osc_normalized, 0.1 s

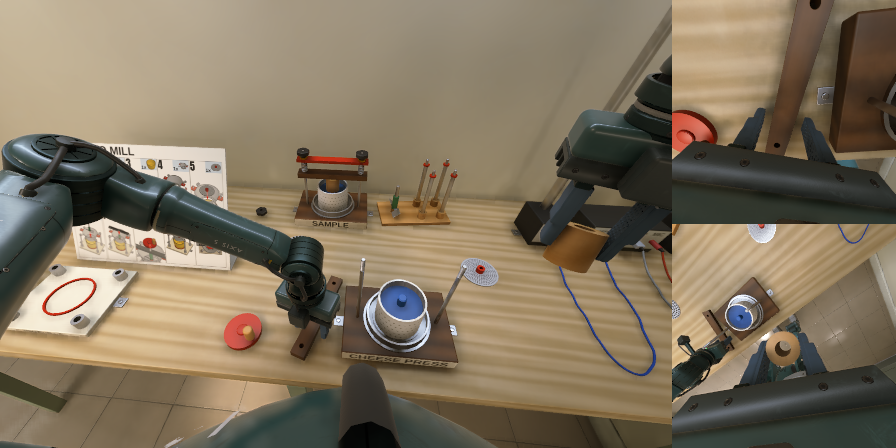R 331 -234 346, 0 0 -100, -42 -91 0, 39. L 371 81 21, -1 0 -100, -31 -95 0, 52. Base. Head 5 42. Camera 113 7 546, 74 6 -67, 9 -100 0

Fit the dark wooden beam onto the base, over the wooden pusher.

[0.000, 0.000, 0.000, 0.000, 0.000, 0.000, 0.39, 0.000, 0.001, -0.006, 0.000, 0.000, 0.000, 0.06, 0.000, 0.000, 0.000, 0.000, 0.000]
